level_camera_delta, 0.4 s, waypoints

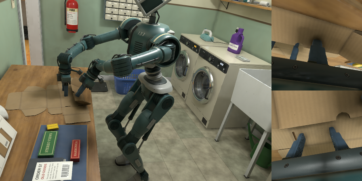R -341 648 1152, -1 100 0, 42 0 -91, 60. L -250 624 1094, -49 84 -23, 41 0 -91, 0. Base. Camera 1463, 6 45 89, 99 -14 0

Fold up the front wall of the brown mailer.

R501513503502500499500 L497514498500500499500 B500500500
